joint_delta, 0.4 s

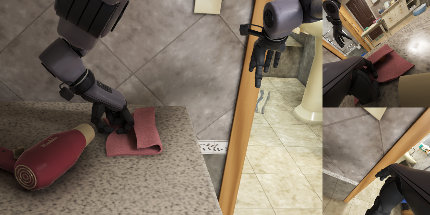R joints 38 -20 33 148 39 -153, 621 57 106, 0 0 -100, 100 0 0, 96, tips 15 -12 123, 26 105 124, 5 106 125, -16 106 122, -40 102 103. L joints 11 28 50 74 -72 -106, 376 404 -1, 3 -7 -100, -33 94 -8, 0, tips 16 -44 108, 22 -64 109, 5 -43 73, -11 -40 65, -27 -37 59. Torso joints 705. Camera -462 206 506, 89 9 -44, 14 -99 8

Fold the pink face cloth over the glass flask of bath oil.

R499500503501501499500 L497500504498502503500t501493497i499507498m500500495r500500496l500500496
